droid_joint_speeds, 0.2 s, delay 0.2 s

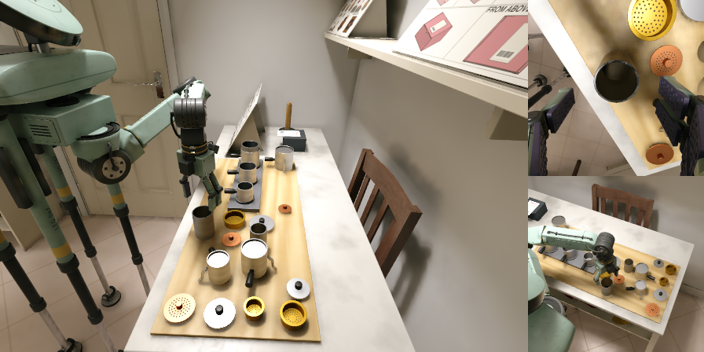R joints -64 112 65 129 -123 -94 38, 542 -45 141, 0 0 -100, 95 -32 0, 88. Torso joints 557. Base. Camera 809 -614 584, -13 85 -52, 99 17 3

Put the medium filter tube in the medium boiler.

[0.00, -0.04, 0.23, 0.11, 0.17, 0.17, -0.02, 0.45, 0.003, 0.000, 0.000, 0.00]
